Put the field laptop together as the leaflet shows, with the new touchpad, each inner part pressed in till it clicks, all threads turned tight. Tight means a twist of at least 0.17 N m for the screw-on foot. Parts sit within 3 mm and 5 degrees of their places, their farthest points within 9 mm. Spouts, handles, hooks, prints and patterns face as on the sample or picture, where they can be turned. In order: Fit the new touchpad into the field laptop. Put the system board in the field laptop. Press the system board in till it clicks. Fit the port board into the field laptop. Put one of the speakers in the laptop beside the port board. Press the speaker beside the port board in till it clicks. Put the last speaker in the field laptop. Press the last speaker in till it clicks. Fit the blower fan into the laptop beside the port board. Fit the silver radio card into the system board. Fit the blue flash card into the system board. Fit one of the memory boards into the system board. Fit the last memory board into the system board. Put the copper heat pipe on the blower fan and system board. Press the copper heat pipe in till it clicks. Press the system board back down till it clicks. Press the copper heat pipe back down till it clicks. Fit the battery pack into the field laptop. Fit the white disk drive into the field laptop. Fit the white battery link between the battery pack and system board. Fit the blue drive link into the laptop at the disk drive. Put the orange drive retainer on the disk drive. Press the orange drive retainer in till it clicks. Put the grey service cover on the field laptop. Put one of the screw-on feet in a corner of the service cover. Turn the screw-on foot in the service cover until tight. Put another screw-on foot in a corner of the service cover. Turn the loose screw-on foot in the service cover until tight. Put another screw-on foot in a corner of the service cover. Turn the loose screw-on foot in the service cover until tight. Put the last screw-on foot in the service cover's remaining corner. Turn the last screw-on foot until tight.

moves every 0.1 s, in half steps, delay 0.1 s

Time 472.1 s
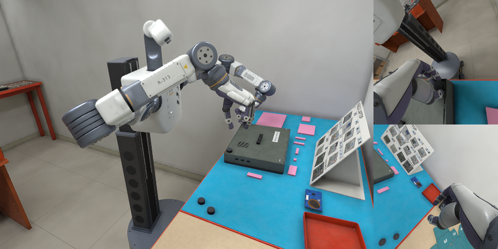C525 R536576405500600500599500487015t515525625i515568625m506543574r490541566l478539560e441559380 L578642556500600499600500502019t515472624i524438625m505439625r490457556l478458550e558571615

L500500500500528500500e510494483
L500500500500530500500
L500500500500528500500
L500500500500520500500
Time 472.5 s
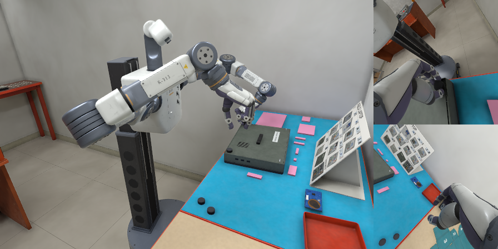C525 R536576405500600500599500487015t515525625i515568625m506543574r490541566l478539560e441559380 L578642556500600499599500484018t517472624i524437625m505440625r490457556l478458550e560570611

hold
Lt492476491
hold
hold
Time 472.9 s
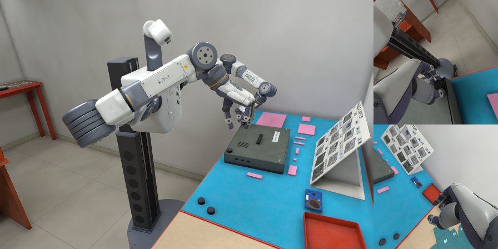C525 R536576405500600500599500487015t515525625i515568625m506543574r490541566l478539560e441559380 L578642556499600499598500478018t518472624i524437625m505440625r490457556l478458550e560570611

hold
hold
L499500503t491476491
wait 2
Lt490476491
Le498518505
Re502504499 Le498538510
Le497550508
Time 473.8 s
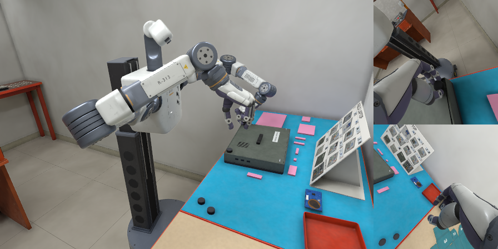C525 R536576405500600500599500487015t515525625i515568625m506543574r490541566l478539560e441559380 L578642556500600499598500478019t515472624i524438625m505440625r490457556l478458550e560574612

Re499500498 Le497546508
Li498511496e494550507
Lt496481494i498508497m501510495e495550504
L500498500500498500500t498494498i499503499m500503498
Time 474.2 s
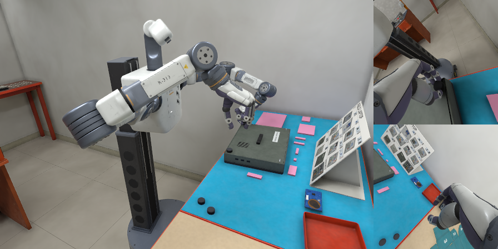C525 R537576405500600500599500487015t515525625i515568625m506543574r490541566l478539560e441559380 L578642556499600499598500478019t513473624i524438625m505439625r490457556l478458550e559582614

L500496500500492500500t500501500i500499500m500499500
L500488500500488500500t500503500i501497500m499497500
L497478499500484500500t500504500i500495500m500495500
L484452489502482499500t501508500i500490500m500488500r500500503l500502504
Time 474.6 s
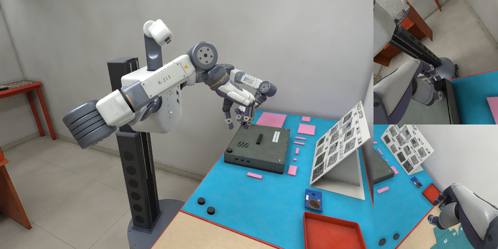C525 R537576405500600500599500487015t515525625i515568625m506543574r490541566l478539560e441559380 L578641556500600499599500484024t513475624i524436625m505436625r490457556l478458550e558584614

L466434473500478500500t501505500m501490500r500501504l500501503
L437440445500464500500t501502500m501494500r500502507l501502506
L413464420500450500500m501499500r500501504l500501502e495486509
L401482404501438502500r500499504l500500502
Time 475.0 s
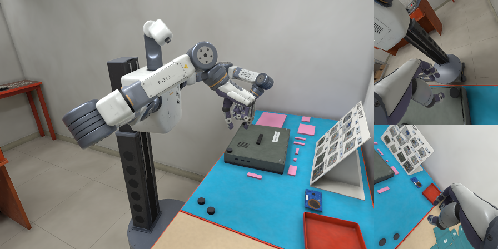C525 R536576405500600500599500487015t515525625i515568625m506543574r490541566l478539560e441559380 L570631549500600499600500503039t514480624i524427625m506426625r490459561l478460555e557581617

L404490396501434502500i499500500r500500502l500500502
L410496389499430503500t501500500r500500502
L418500383498428501500e515500474
L428506376498426501500r500501501l500500502e523496462
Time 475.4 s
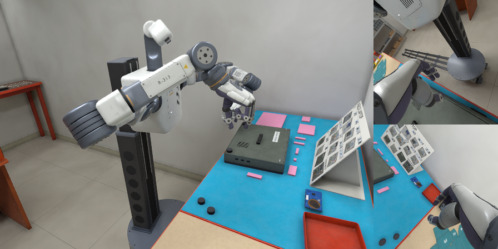C525 R536576405500600500599500487015t515525625i515568625m506543574r490541566l478539560e441559380 L552629529500600500589499545038t515480624i523426625m506426625r490459564l478460558e558580616

L439510370498424501500r500501501e532490443
Re496498502 L451514364498422501500r500501501l501500501e539486424
L463516361498422501500
L480518358497422499500
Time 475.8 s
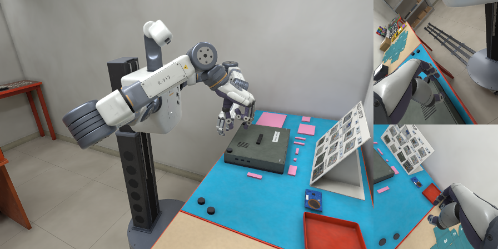C525 R536576405500600500599500487015t515525625i515568625m506543574r490541566l478539560e441559380 L541631505500600501557499582038t515480624i523427625m506426625r490460566l479460559e563578606

L492524357497422499500
L507528357497422499500l500501501
L519532359497424499500
L532536364497428499500
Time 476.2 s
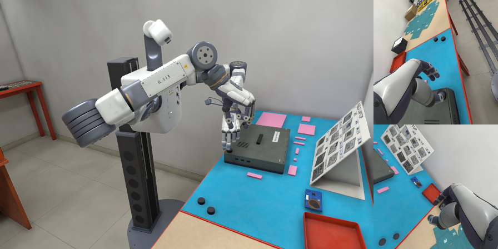C525 R536576405500600500599500487015t515525625i515568625m506543574r490541566l478539560e441558380 L541636475499600501503499600038t515480624i523427625m506426625r490460566l479461560e571576576

L542538370499432498500
L539540395499446498500e488554398
L530538424499462498500
L519526459498480496500
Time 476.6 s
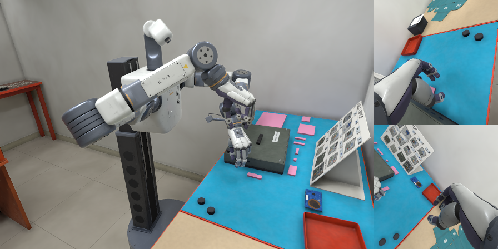C525 R536576405500600500599500487015t515525625i515568625m506543574r490541566l478539560e441558380 L548643454498600501467499594038t515480624i523427625m506426625r490460566l479461560e570585555

hold
L504502498499498498500
hold
hold
B500500496
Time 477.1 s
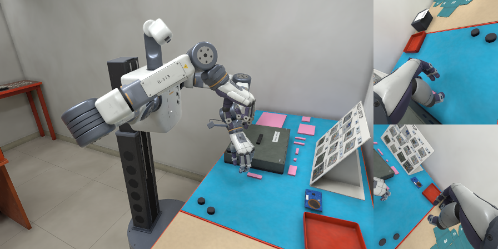C525 R536576405500600500599500487015t515525625i515568625m506543574r490541566l478539560e440558380 L549644452499600500464500593038t515480624i523427625m506426625r490460566l479461560e569587553

B500500485
B500500468
B500500452
B500500440
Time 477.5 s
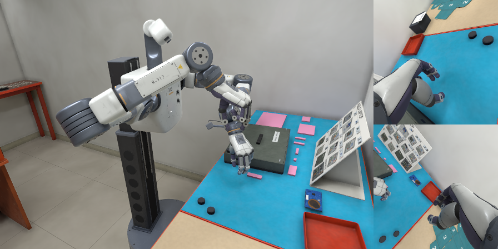C525 R532576402500600500599500483015t515525625i515568625m506543574r490541566l478539560e434558381 L546644448499600500467500595038t515480624i523427625m506426625r490460566l479461560e571587548

B500500432
B500500428
B500500429
B500500435
